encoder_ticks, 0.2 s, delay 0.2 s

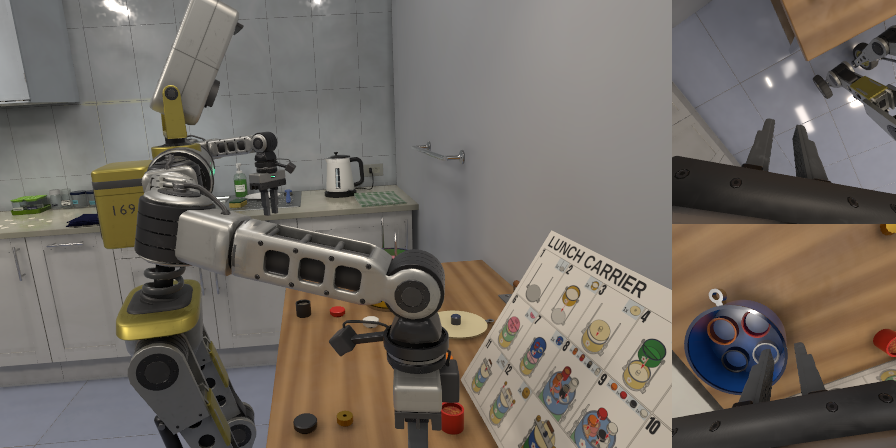R joints 94 89 -107 64 -83 78 -5, 318 -661 88, 1 1 -100, 37 93 1, 26. L joints 84 98 -76 138 97 -94 -11, 262 349 183, 0 0 -100, -77 -63 0, 23. Torso joints 455. Base. Camera 138 -1103 481, 21 95 -24, 97 -23 -6
3112,3064,832,2771,1100,2937,1993,26,3006,3163,1180,3614,3146,973,1928,23,455,0,0,2048

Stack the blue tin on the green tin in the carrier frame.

3102,3060,826,2765,1107,2920,1987,26,3006,3163,1180,3614,3146,973,1928,23,455,0,0,2048
